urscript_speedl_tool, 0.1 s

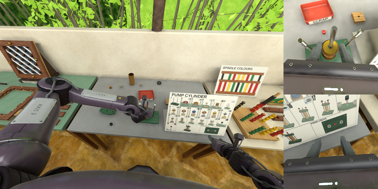R 450 613 189, 25 71 66, 94 0 -35, 50. L 36 571 384, 25 71 66, 94 0 -35, 46. Base. Camera 710, 0 74 67, 100 0 0

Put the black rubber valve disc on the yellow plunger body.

speedl(in_tool([0.000, 0.000, 0.000, 0.00, 0.00, 0.00]), a=5) # right
rq_move(139) # right
speedl(in_tool([-0.023, -0.016, -0.122, 0.09, -0.01, -0.08]), a=5) # left
rq_move(149) # left
set_base([0.000, 0.000, 0.00])
